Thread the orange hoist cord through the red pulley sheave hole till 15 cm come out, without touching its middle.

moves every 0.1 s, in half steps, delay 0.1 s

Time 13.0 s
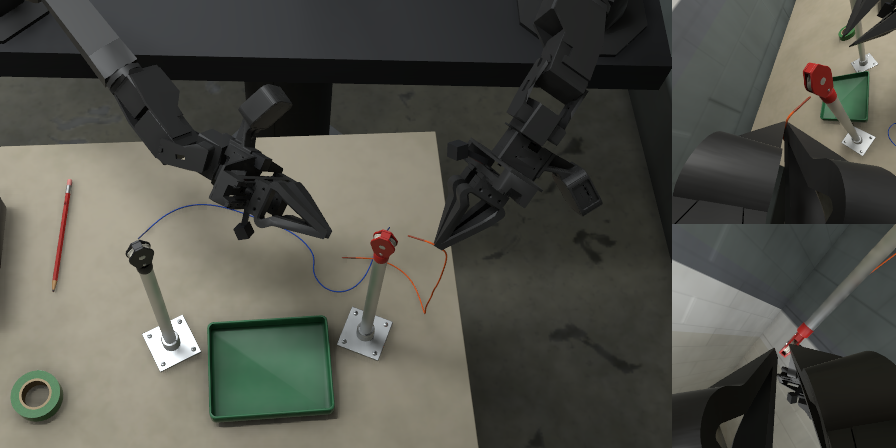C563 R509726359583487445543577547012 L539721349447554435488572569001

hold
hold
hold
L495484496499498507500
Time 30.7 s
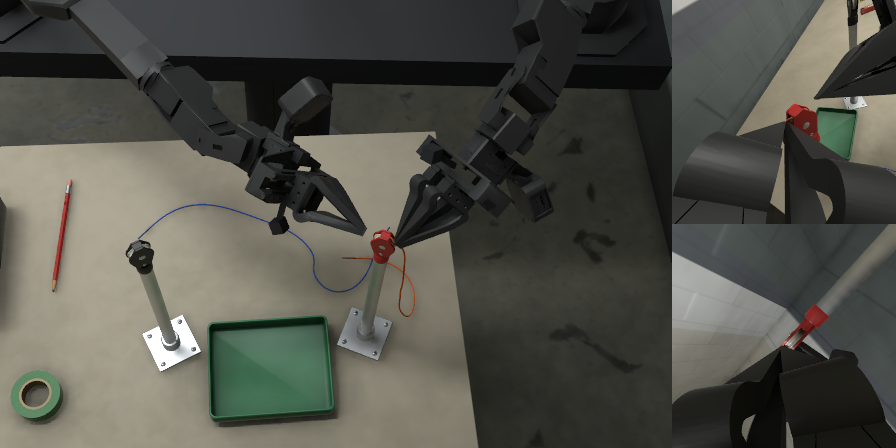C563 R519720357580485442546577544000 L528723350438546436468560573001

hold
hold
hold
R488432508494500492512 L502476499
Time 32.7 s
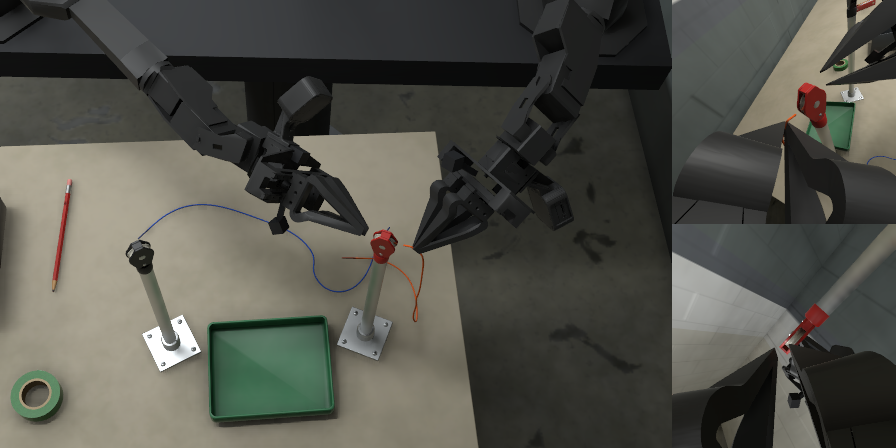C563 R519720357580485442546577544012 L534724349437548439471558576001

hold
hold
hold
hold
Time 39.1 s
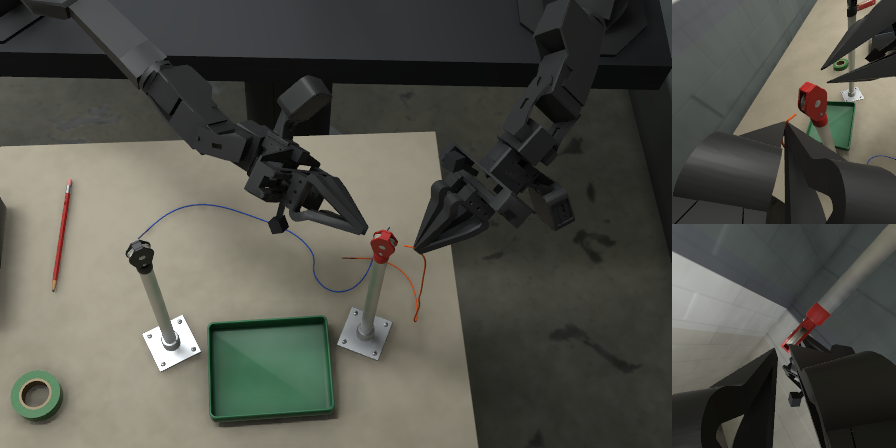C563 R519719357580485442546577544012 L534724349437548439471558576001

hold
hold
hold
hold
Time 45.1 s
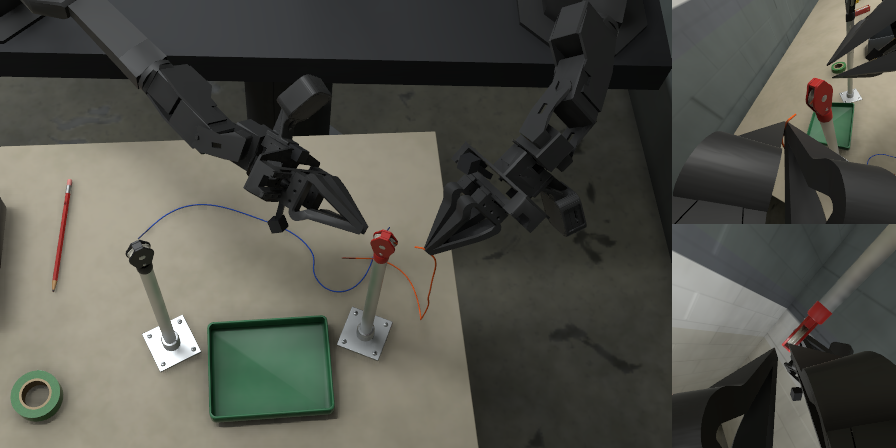C563 R519719357580485442546577544012 L537723348434547441472558577001

hold
hold
L559472470
L565472469492486502500
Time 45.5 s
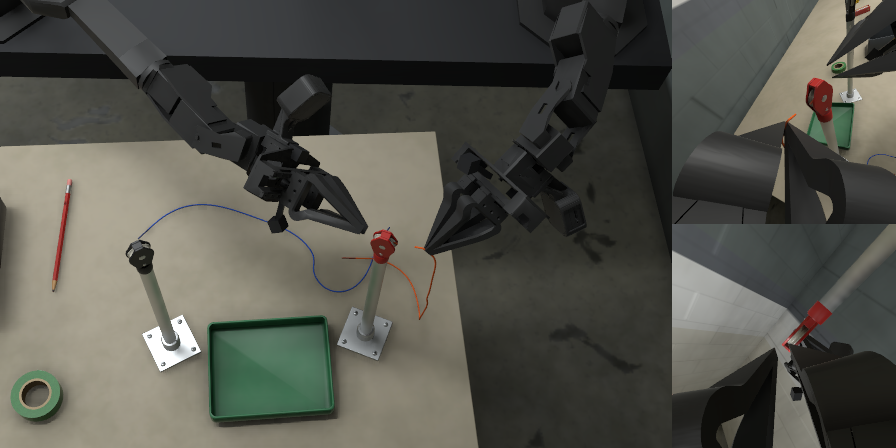C563 R519719357580485442546577544012 L537723348434547441472558577001

L572472465
L576472464
L579472462
L583474460495484503500
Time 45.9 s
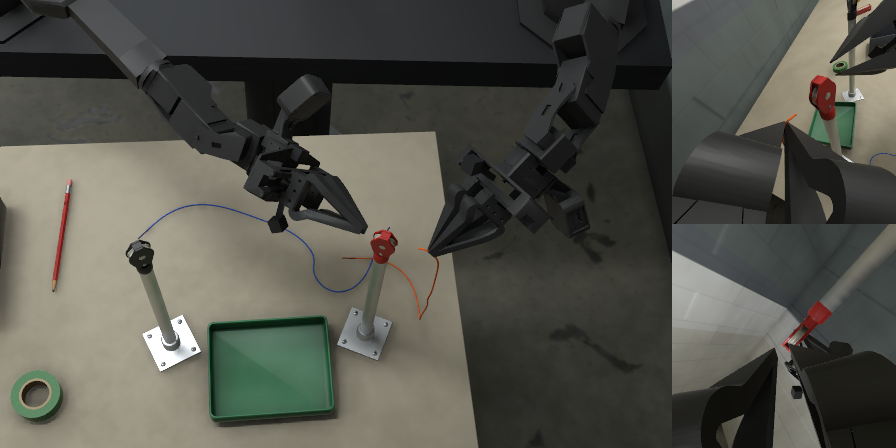C563 R519719357580485442546577544012 L538723347434546440472558576001

L589474459
L592474456492482502500
L598476455
L600476454
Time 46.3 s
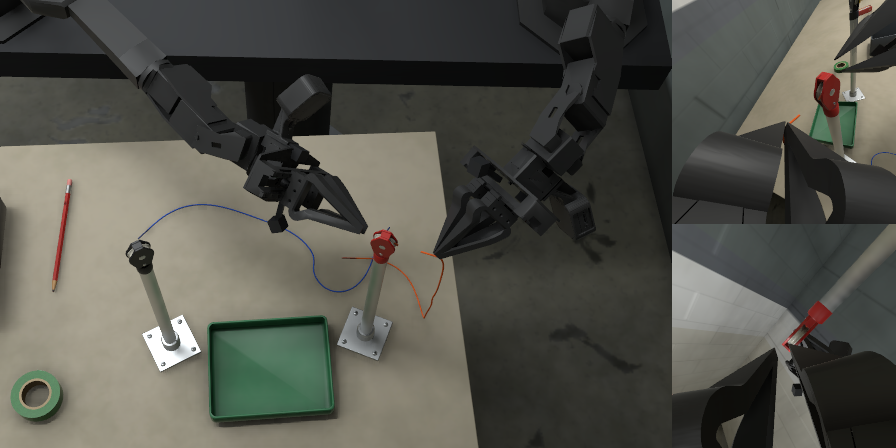C563 R519719357580485442546577544012 L539722346434546440472559576001

L600478454
hold
hold
hold
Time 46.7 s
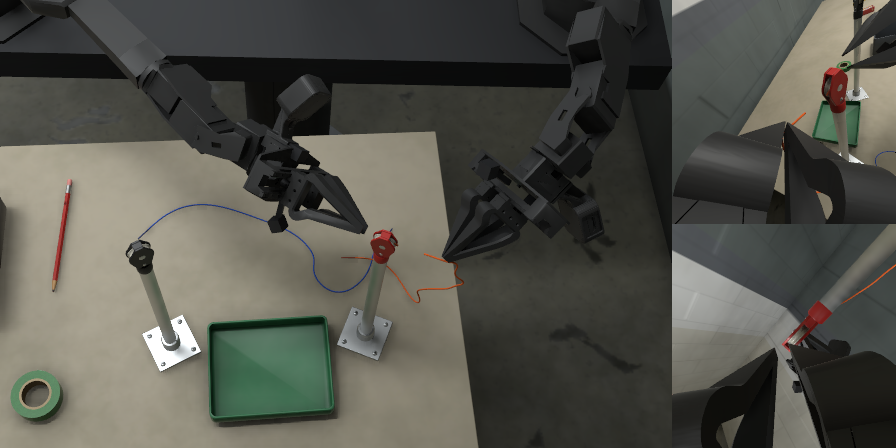C563 R519719357580485442546577544012 L542722345435545439470559575001

hold
L580480464
hold
hold
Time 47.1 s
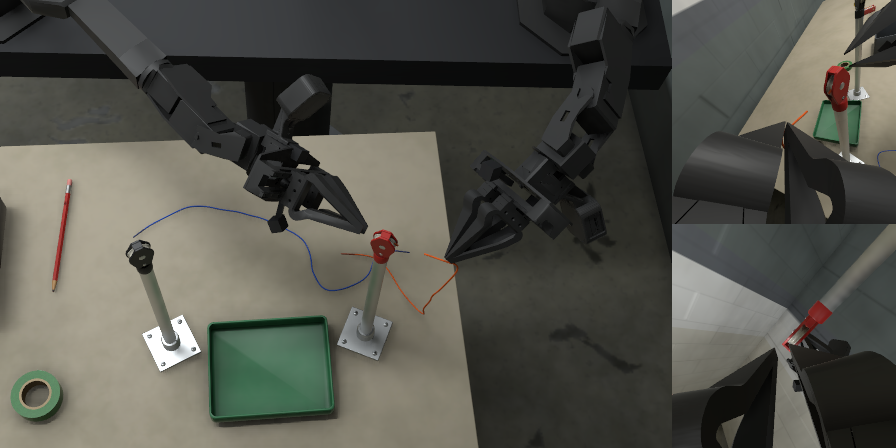C563 R519719357580485442546577544012 L542722345435545439470559575001

L580480464
hold
hold
hold
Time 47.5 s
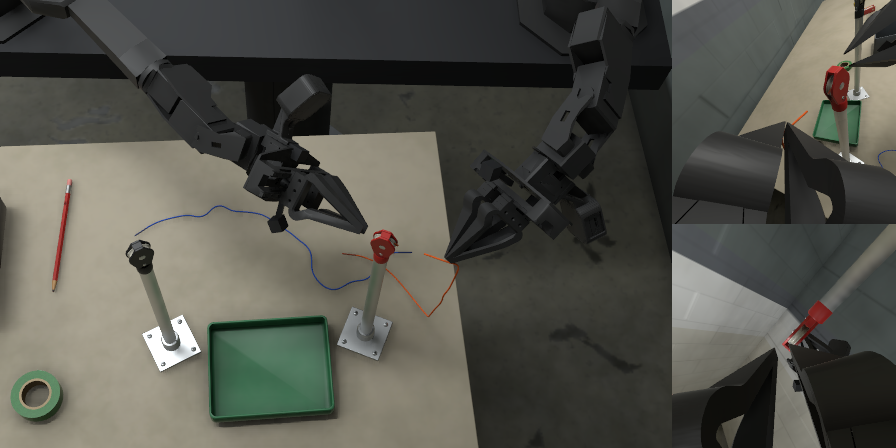C563 R519719357580485442546577544012 L542722345435545439470559575001

hold
hold
hold
hold
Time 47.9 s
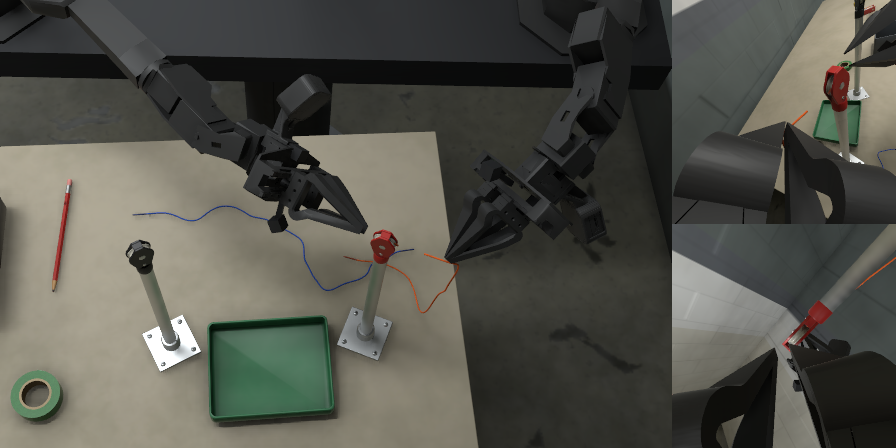C563 R519719357580485442546577544012 L542722345435545439470559575001

hold
hold
hold
hold
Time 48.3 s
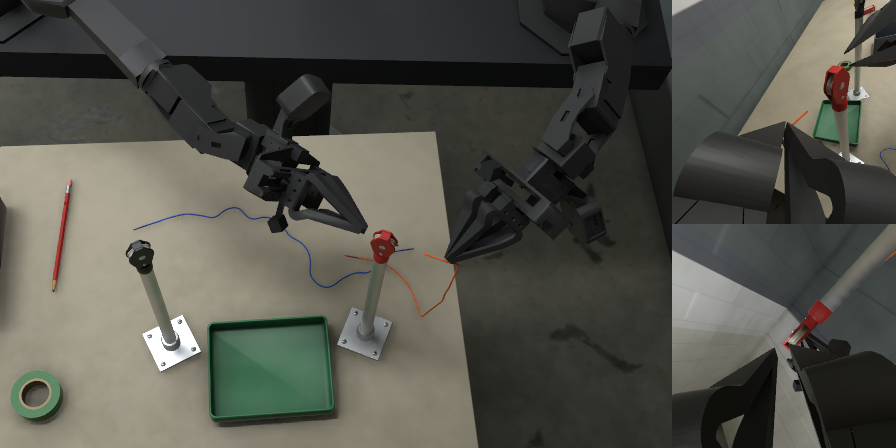C563 R519719357580485442546577544012 L542722345435545439470559575001

hold
hold
hold
hold
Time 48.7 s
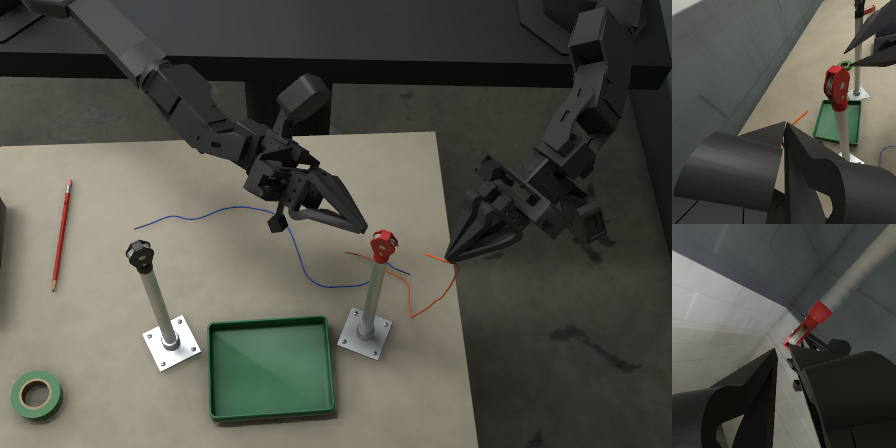C563 R519719357580485442546577544012 L542722345435545439470559575001

hold
hold
hold
hold
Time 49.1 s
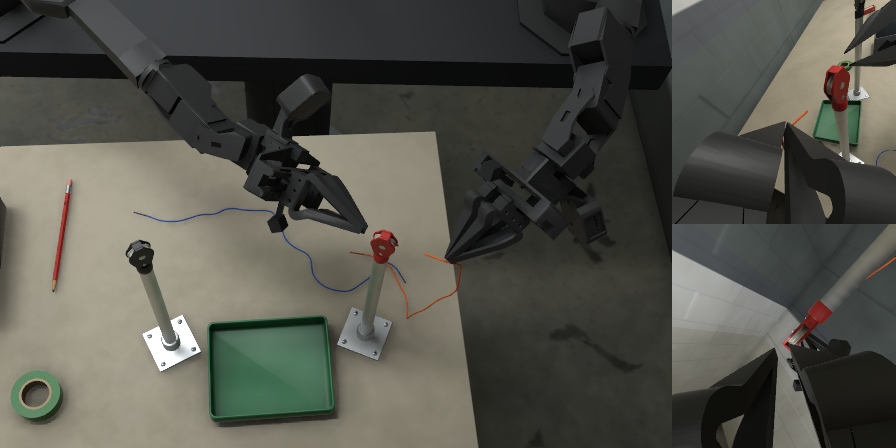C563 R519719357580485442546577544012 L542722345435545439470559575001

hold
hold
hold
hold
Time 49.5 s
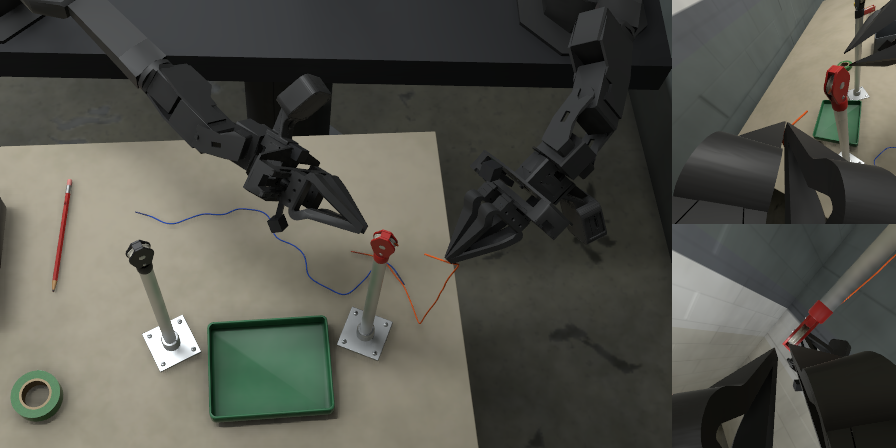C563 R519719357580485442546577544012 L542722345435545439470559575001

hold
hold
hold
hold
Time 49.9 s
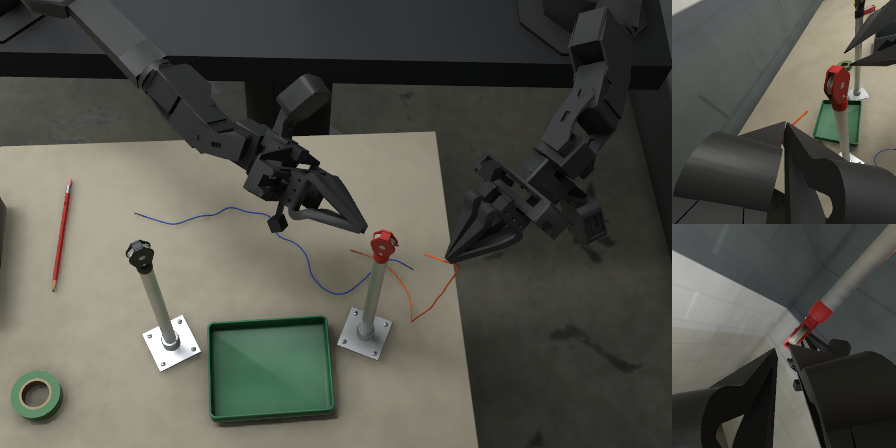C563 R519719357580485442546577544012 L542722345435545439470559575001

hold
hold
hold
hold
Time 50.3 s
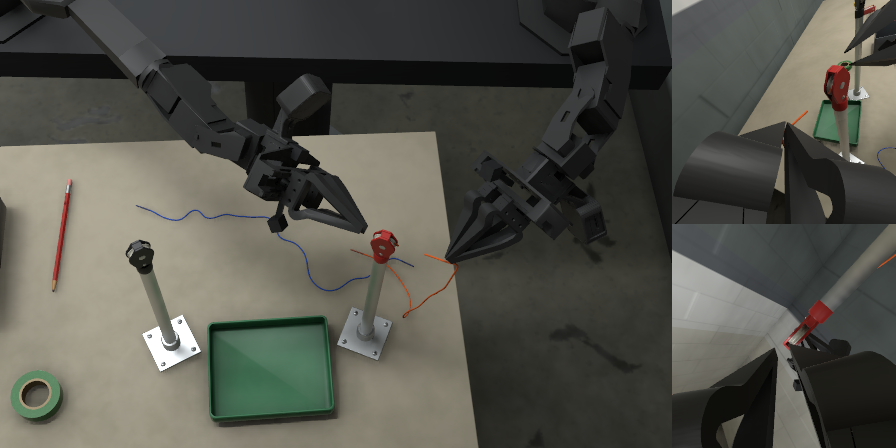C563 R519719357580485442546577544012 L542722345435545439470559575001

hold
hold
hold
hold
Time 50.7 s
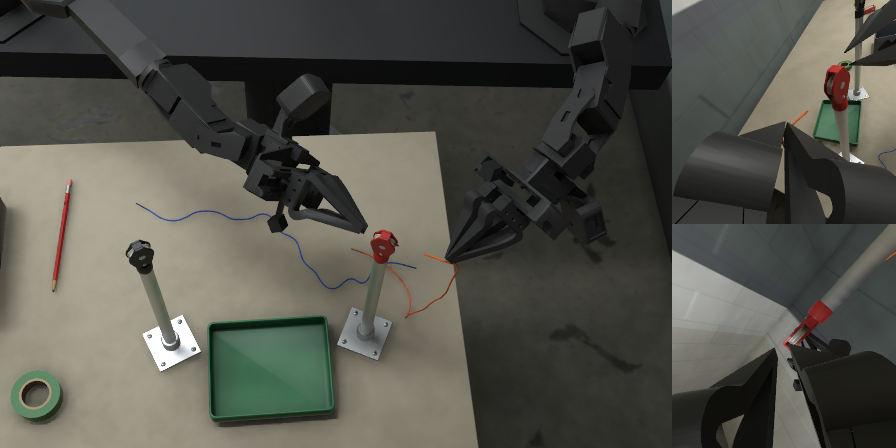C563 R519719357580485442546577544012 L542722345435545439470559575001

hold
hold
L590480461494482501500
L601480455
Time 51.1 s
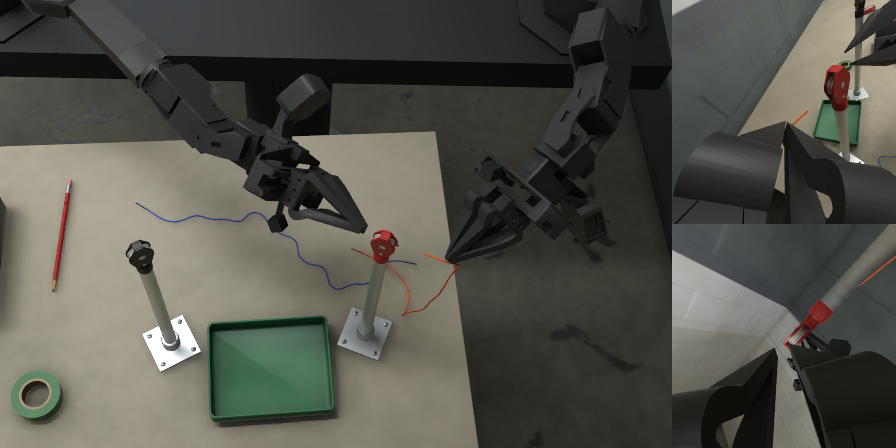C563 R519719357580485442546577544012 L542722345435545439470559575001

L611480450491480500500
L618480449491478500500
L612482452
hold
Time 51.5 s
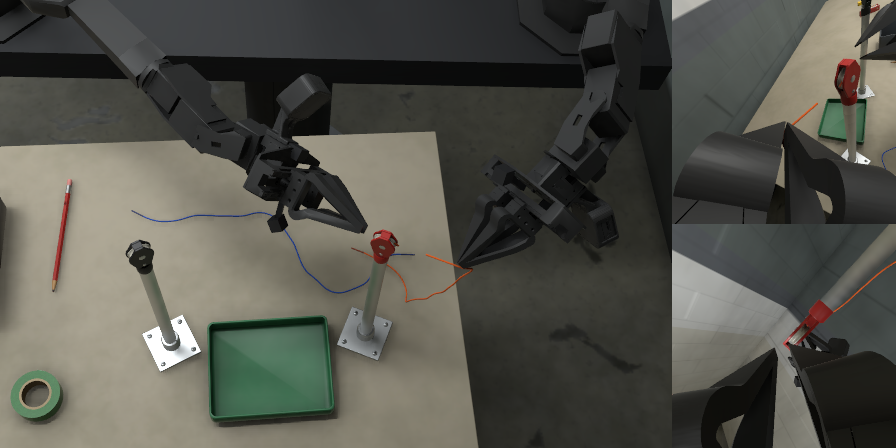C563 R519719357580485442546577544012 L546722343436544437469560574001

L588484462
hold
hold
hold
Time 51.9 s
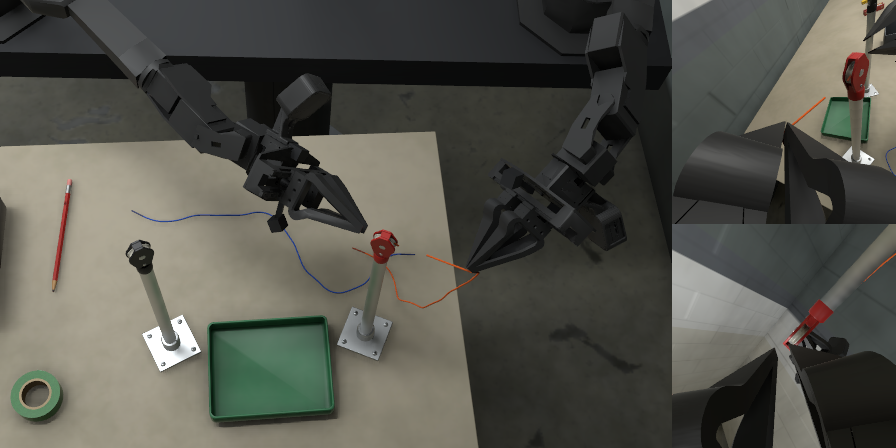C563 R519719357580485442546577544012 L547722342436544437468560573001

hold
hold
hold
L570480469495486498500
